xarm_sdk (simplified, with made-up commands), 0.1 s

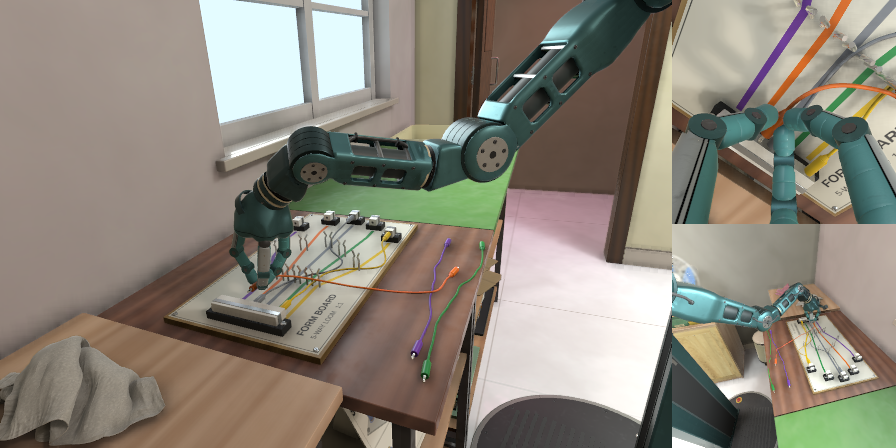R 510 437 59, 18 4 -98, -93 -30 -19, 6, tips 0 -15 153, 8 4 151, -9 5 151. Base. Camera 11 852 400, 58 -73 -37, -80 -60 -7
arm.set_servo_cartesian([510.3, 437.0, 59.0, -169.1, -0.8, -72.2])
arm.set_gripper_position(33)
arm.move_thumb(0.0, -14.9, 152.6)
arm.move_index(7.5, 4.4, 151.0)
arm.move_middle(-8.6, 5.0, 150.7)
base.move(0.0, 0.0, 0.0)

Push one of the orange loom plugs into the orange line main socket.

arm.set_servo_cartesian([521.1, 442.1, 48.9, -168.2, -1.5, -70.2])
arm.set_gripper_position(0)
arm.move_thumb(0.0, -8.0, 149.1)
arm.move_index(3.1, 1.6, 148.3)
arm.move_middle(-4.7, 2.4, 148.4)
